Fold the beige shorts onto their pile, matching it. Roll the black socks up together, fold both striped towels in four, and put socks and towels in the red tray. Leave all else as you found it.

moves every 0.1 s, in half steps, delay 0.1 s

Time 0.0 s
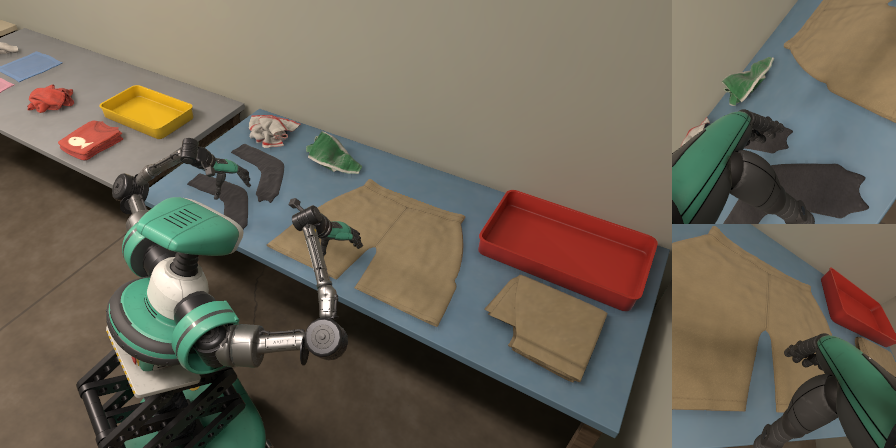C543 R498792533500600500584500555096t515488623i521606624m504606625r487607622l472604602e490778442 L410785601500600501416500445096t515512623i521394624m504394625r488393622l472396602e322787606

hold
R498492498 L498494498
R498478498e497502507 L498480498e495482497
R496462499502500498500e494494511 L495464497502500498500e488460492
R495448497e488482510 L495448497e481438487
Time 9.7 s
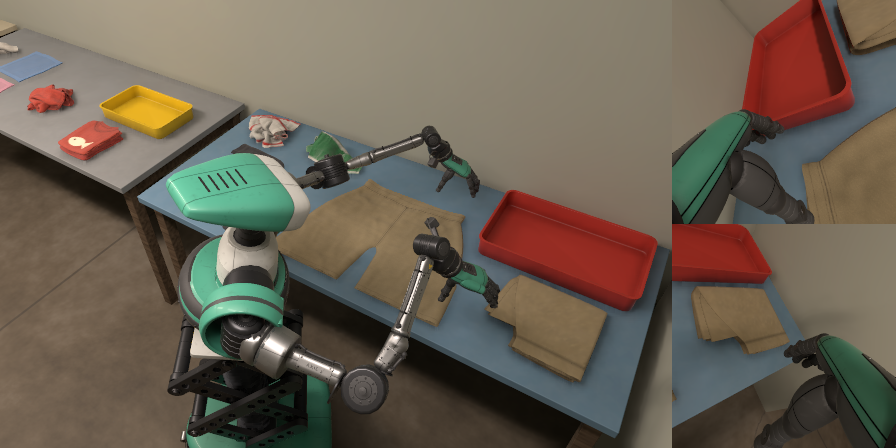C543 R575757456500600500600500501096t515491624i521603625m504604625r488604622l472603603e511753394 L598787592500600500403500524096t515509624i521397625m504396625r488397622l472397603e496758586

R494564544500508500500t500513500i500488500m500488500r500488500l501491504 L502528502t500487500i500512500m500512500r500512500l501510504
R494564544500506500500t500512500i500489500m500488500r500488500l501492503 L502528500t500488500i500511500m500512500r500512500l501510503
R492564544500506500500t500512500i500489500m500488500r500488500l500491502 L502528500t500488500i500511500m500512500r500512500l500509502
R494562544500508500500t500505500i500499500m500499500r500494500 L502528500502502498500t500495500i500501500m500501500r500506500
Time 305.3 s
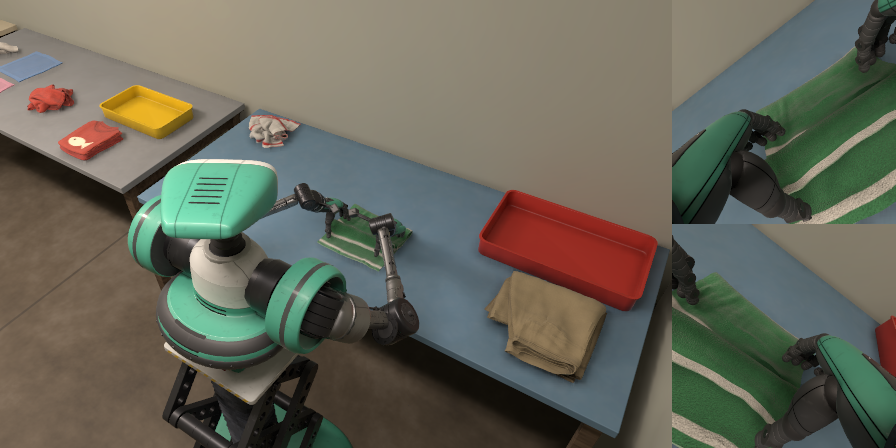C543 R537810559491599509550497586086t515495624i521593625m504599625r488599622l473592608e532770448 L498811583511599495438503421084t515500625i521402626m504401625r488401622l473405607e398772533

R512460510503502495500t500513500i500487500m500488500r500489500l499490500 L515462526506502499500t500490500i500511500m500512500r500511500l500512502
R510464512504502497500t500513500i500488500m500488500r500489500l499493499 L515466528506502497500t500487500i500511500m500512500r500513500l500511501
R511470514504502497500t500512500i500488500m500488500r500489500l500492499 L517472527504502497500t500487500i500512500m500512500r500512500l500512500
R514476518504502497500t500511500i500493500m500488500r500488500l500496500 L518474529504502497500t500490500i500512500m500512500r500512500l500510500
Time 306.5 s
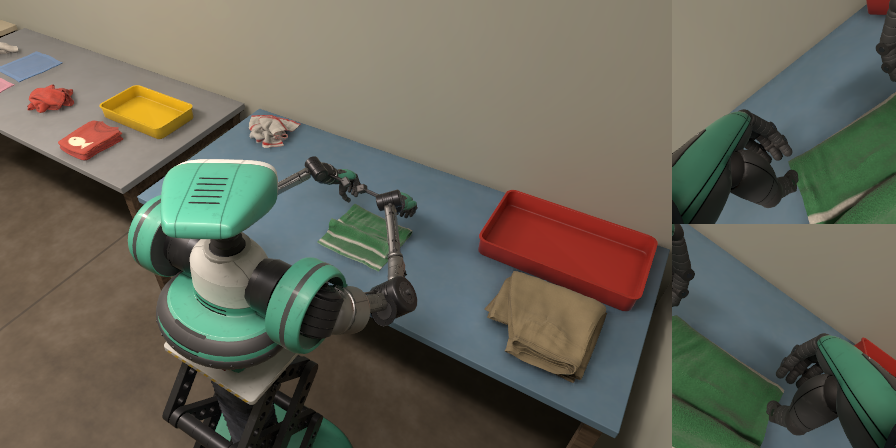C543 R547796573498599515554488583030t515524624i521568625m504570625r488570622l472572609e532762460 L511796602516599502435512425023t515470623i521433625m504431625r488430621l473428610e413762540

R526494538504502497500t499500500i500501500m500500501 L525494536504502497500
R514496522t500498501m500501501 L514496522
hold
hold
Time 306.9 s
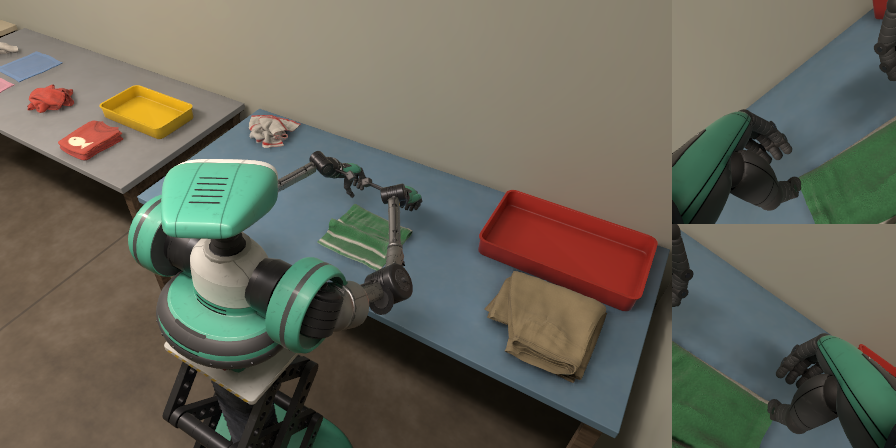C543 R552795580499599517555486582029t515525624i521569625m504569626r488569622l472572609e530758466 L515795608517599503434513426030t515476624i521431625m504431625r488430621l473428610e421756541

Rt500499500
L500500500
R500512502e496516501 L500512502e504514497
R500530502e485546505 L500530500e509542492
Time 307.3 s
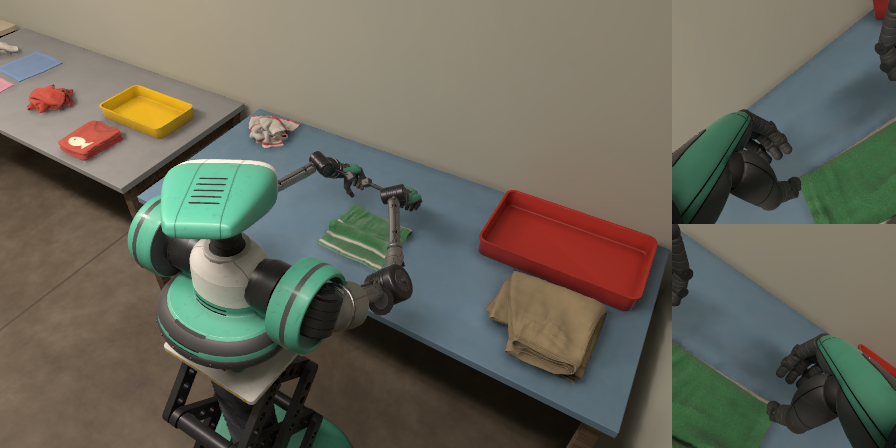C543 R552795579499598517555486582030t515524625i521569625m504570626r488569622l472572609e530758466 L515795608517598503434514426030t515476624i521431625m504431625r488430621l473428610e421756540

R498548500e477574506 L500548500e512568490
R500548500e475582509 L502548500e512576490
R500536500e479576508 L500536502e511572494
R500516500e478554510 L500516500e511552492
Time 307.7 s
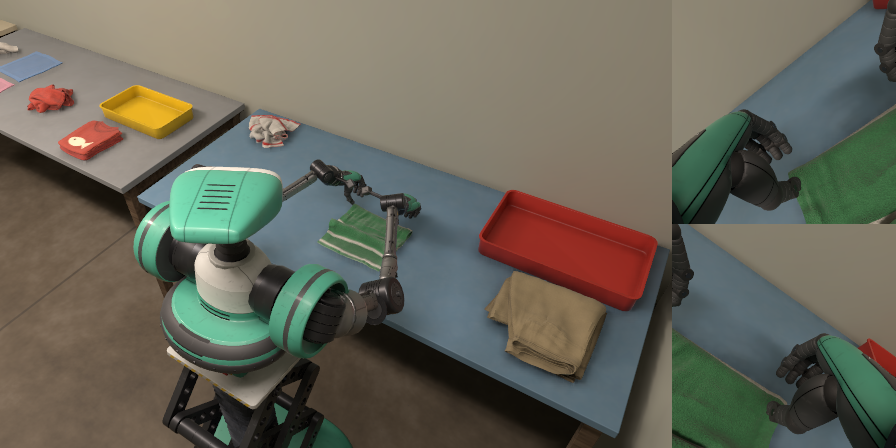C543 R552804579499599517555486582030t515524625i521569625m504570626r488569622l472572609e526770467 L515804608517598503434514426030t515476624i521431625m504431625r488430621l473428610e423767539

R500498500e481526508 L500498500e509524492
Le507502495
hold
hold
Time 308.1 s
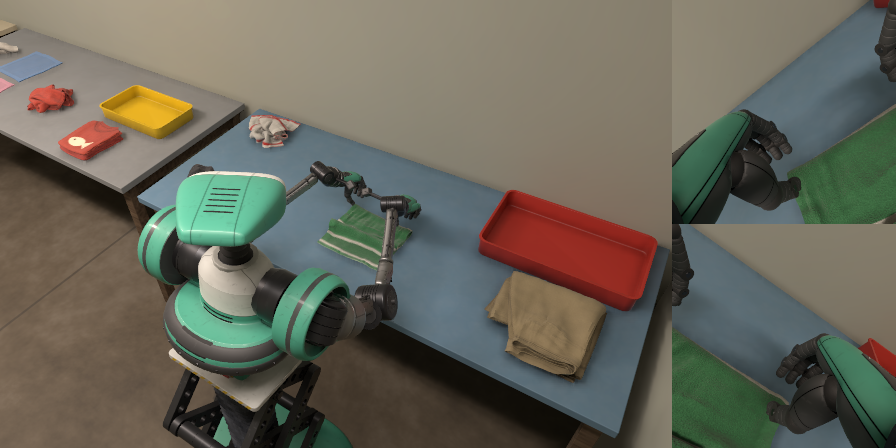C543 R552804580499598517555486582030t515524625i521569625m504570626r488569622l472572609e523777469 L515805608517598503434514426030t515476624i521431625m504431625r488430621l473428610e424774537

L500502500
R500504502 L500504502
R509518513493500503500 L509516513495500507500
R517532523487500509500 L517532523490498512500
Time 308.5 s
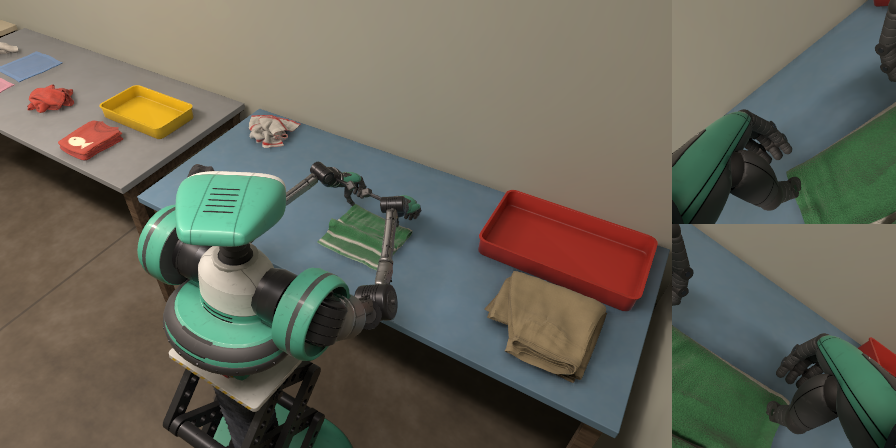C543 R552805580499599517555486582030t515524625i521569625m504570626r488569622l472572609e522777469 L515806609517599503434513426030t515476624i521431625m504431625r488430621l473428610e424774537

R519540525481500510500 L519538525487498515500
R516542519481502510500 L512540520487498517500
R506536511489500506500 L506532511492498512500
R502532502494500503500e499470516 L501530504
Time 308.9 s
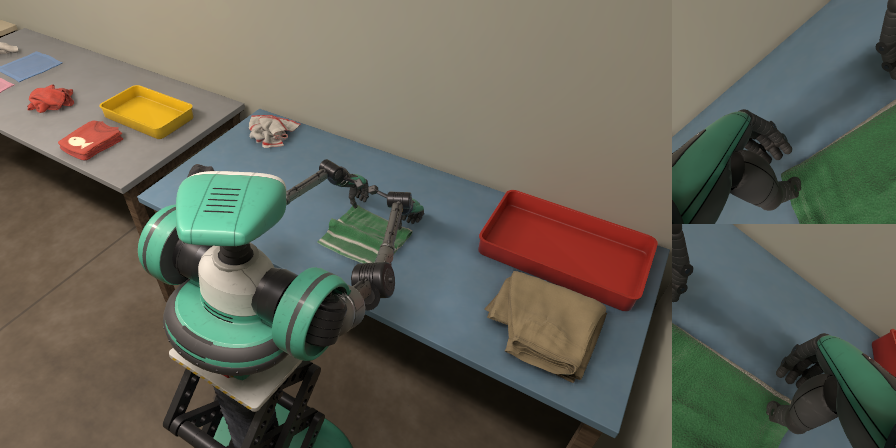C543 R555813584492600505556500583031t515524625i521569625m504570626r488569622l472572609e521766478 L518813612507600494434500425030t515476624i521431625m504431625r488430621l473428610e436761539

R500530498 L498532498
R502522500 L498526500500500502500e529454494
R498518498 L496518501e526458495
hold
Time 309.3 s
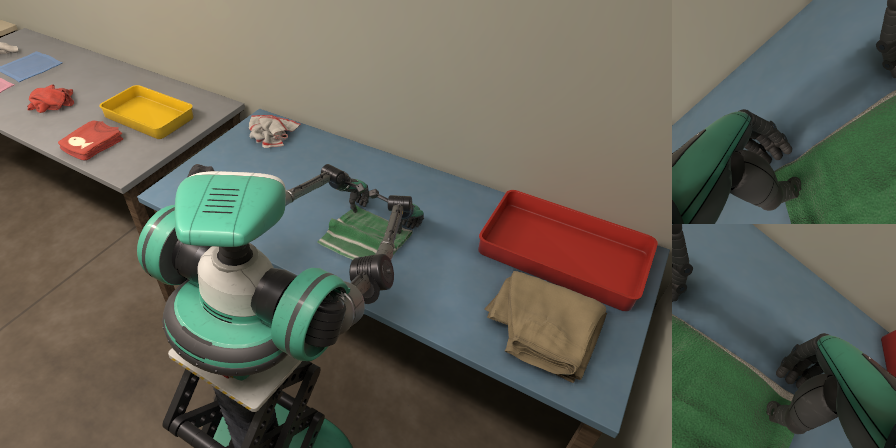C543 R555819584492600504556502583031t515524624i521569625m504570626r488569622l472572609e521762481 L518819612505600493434498425030t515476624i521431625m504431625r488430621l473428610e442752538

L498504500
R500506500
hold
hold
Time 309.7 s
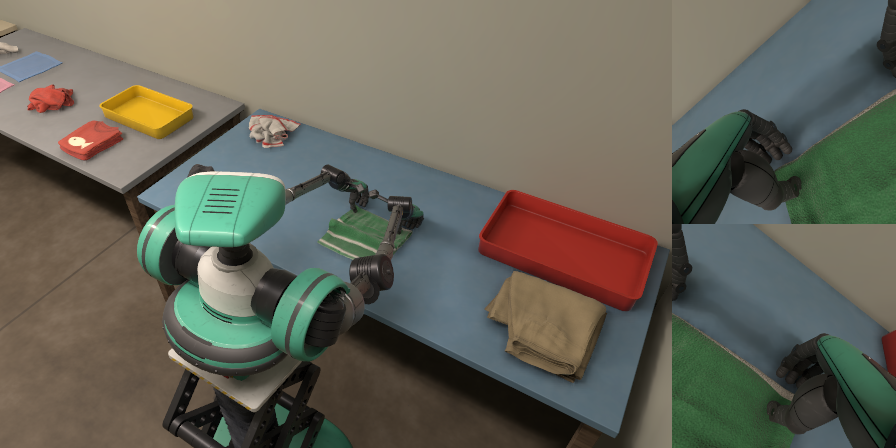C543 R555819584492600504556502583030t515524624i521569625m504570626r488569622l472572609e520762481 L518819612505600493434498425029t516475624i521431625m504431625r488430621l473428610e444749538

hold
R500504498t500505500i500496500m500494499r500494500l500495500 Lt499497500i500505500m500505500r500505500l500504500e488522502
R497504496 L498504498e476542504
R497506494t500505500i500496500m500494500r500494500l500495500 L497506494t500496500i500505500m500505500r500505500l500505500e472546503
R497506494t500505500i500496500m500495500r500494500l500495500 L497504494t499496500i500505500m500505500r500505500l500505500e478534502
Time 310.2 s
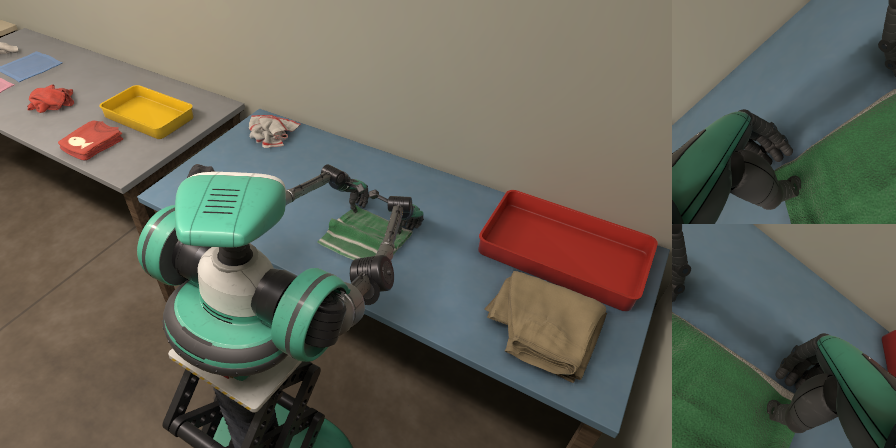C543 R555819584492600504556502583025t515526625i521566625m504565625r488565622l472568609e521763481 L518819612505600493434498425024t516474624i521435625m504434625r488434622l473431610e442753538

R497506494t500505500i500496500m500495500r500494500l500495500 L495504495t500496500i500505500m500505500r500505500l500506500e482528501
R499506494t500505500i500496500m500495500r500494499l500495500 L495504495t500496500i500505500m500505500r500505500l500506500
R499506494t501506500i500496500m500495500r500494499l500495500 L495504497t500496500i500505500m500505500r500505500l500506500
R497506494t500506499i500496500m500494499r500494500l500495500 L495504497t500496500i500506500m500505500r500505500l500506500
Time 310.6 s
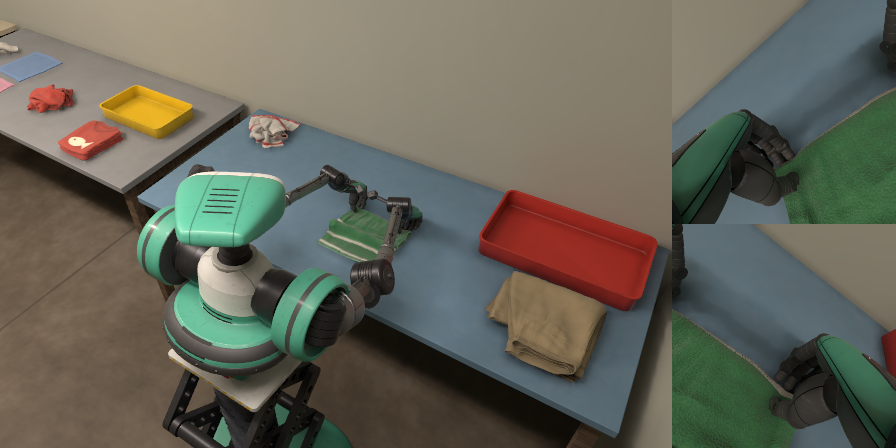C543 R554818583492600504556501583016t515530625i521562625m504560626r488558622l472562609e521765479 L517819611505600493434498425014t515469624i521441626m504440625r488440622l472438610e438758539

R497506494t500507499i500496500m500494499l500495500 L497504494t500496500i500506500m500505500r500505500l500506500
R497506494t500506500i500495500m500494500r500495500l500495500 L497504494t500495500i500507499m500506499r500505500l500506500
R497506494i500495500m500495500r500494500l500495500 L495506495t500495500i500508499m500506499r500505500l500506500
R497506494t500500499i500495500m500494500l500495500 L495506495t500494499i500507498m500506499r500505500l500506499
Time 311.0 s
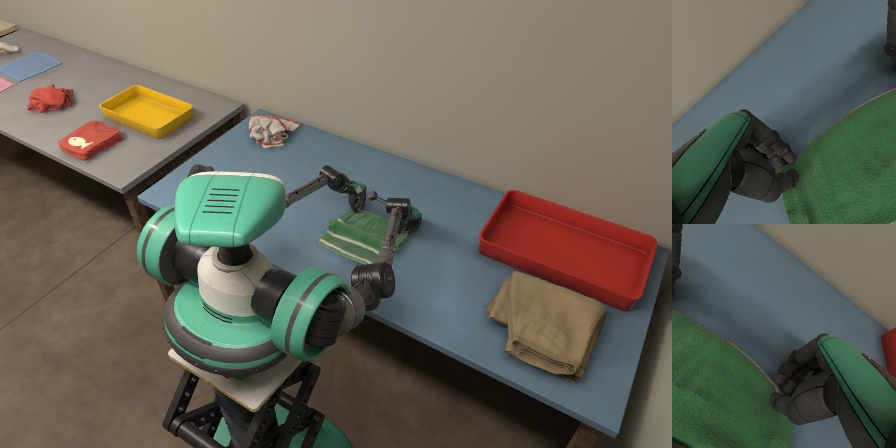C543 R554819582492600504556501583006t515535625i521557625m504554626r487551622l472556609e521767478 L517818610505600494434498425006t515466625i521446626m504445626r488446622l472445610e436761539

Rt500499499i500494500m500492499l501495500 Lt499493499m500506499r500505500
Ri500493499 Lt499496499i499502499m500502499r500504500
Ri500492498m501495498 Lt501480493i498511496m500506497
Rt501518495i499490496m501493496l500499500 Lt503464483i497520491m501511494
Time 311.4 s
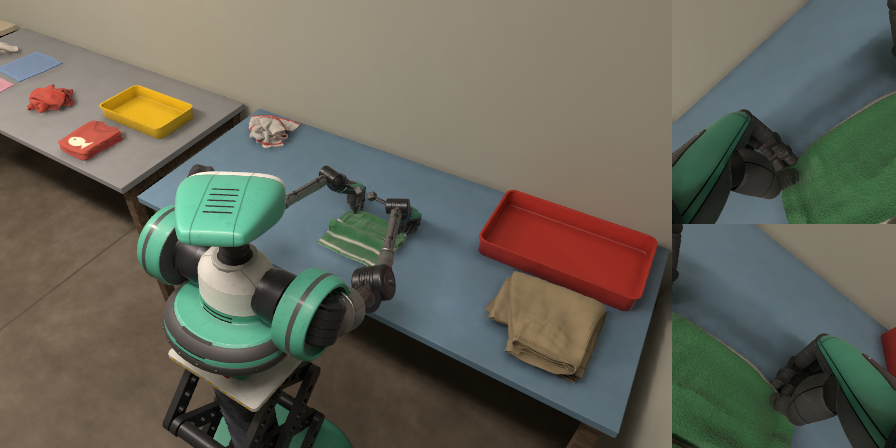C543 R553819582492600504556501583002t515534625i521552626m503550627r487547622l473550609e522768477 L516818610505600494434499425003t516465625i522448626m504448627r488452622l472451609e435763539

Rt504533485i498483491m502489493 Lt506455474i497526487m501514492
Rt506545475i497477487m502485491
hold
Li497526486
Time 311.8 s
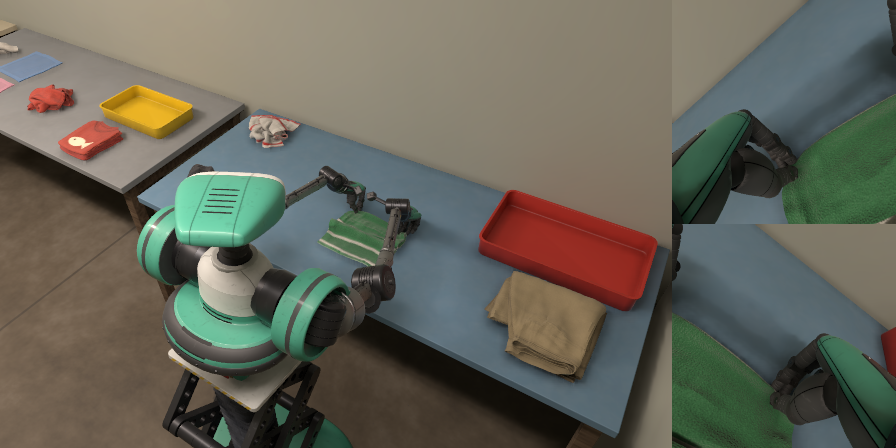C543 R553818581492600504556501583000t515536624i521550625m506548626r487547622l473549609e522768477 L516818610505600494434498425000t517462624i522449626m509448626r488453622l472451609e435763539

Ri498476488
Rt506543475i497475487
R502504498 L498504500
R499486494502500498500t506544475 L497484494502498498500
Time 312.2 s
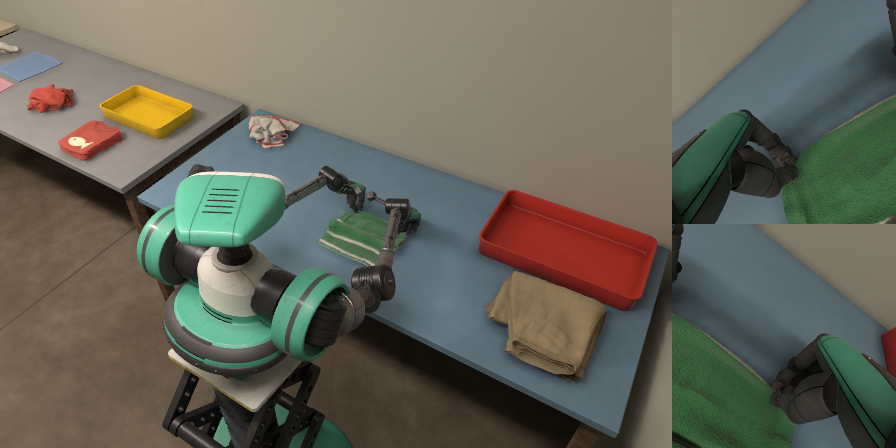C543 R553818581492600504556501583000t515536624i521550625m504548626r487547622l472549609e521768477 L516818610505600494434498425000t517462624i521448626m509448626r488453622l472451609e435763539

R496460489507498495500 L493460487505498493500
R493440483511496494500 L488440480509498492500
R490432481511496494500t507532479 L487434476511498492500
R490434480509496494500t507530480e528512466 L487434474509498492500e452526505
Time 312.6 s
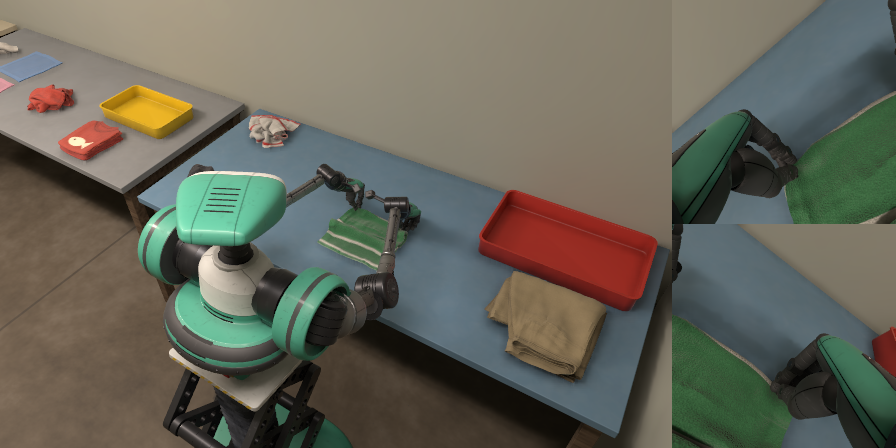C543 R552812580494600508555496584000t514548621i522548625m504546625r487547622l473549609e524772472 L515812608508600497435503424000t517462624i521448626m509448626r488453622l472451609e428769539

R490438480509496494500e540500466 L487440474507498493500e451516511
R490442478509498494500e540498466 L485442472507500493500e457512510
R487442476509498496500t506526484i497482490m501494494r500504500l500503500 L486442470507500493500e464514503
R485442472507498497500l500504500 L484440468507498493500
